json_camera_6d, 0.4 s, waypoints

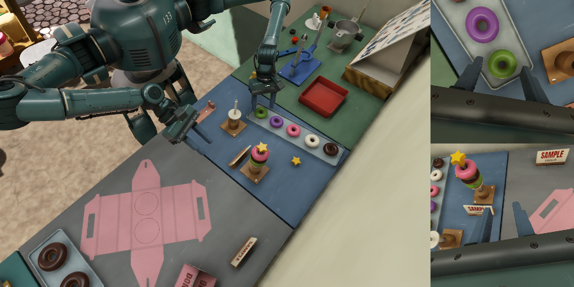R -31 6 724, 68 63 37, -47 76 -44, 34. L 188 -146 958, 6 72 69, -98 19 -11, 62. Base. Camera 1627, 0 -50 -86
{"right": {"position": [-0.031, 0.006, 0.724], "rotation": [0.560, -0.128, -0.818, -0.471, 0.764, -0.442], "gripper": 0.034}, "left": {"position": [0.188, -0.146, 0.958], "rotation": [0.212, 0.665, -0.716, -0.975, 0.190, -0.112], "gripper": 0.062}, "base": [0.000, 0.000, 0.000]}

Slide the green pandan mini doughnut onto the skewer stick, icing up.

{"right": {"position": [-0.031, 0.006, 0.724], "rotation": [0.564, -0.121, -0.817, -0.479, 0.758, -0.443], "gripper": 0.034}, "left": {"position": [0.187, -0.131, 0.981], "rotation": [0.244, 0.658, -0.712, -0.967, 0.220, -0.129], "gripper": 0.058}, "base": [0.000, 0.000, 0.000]}
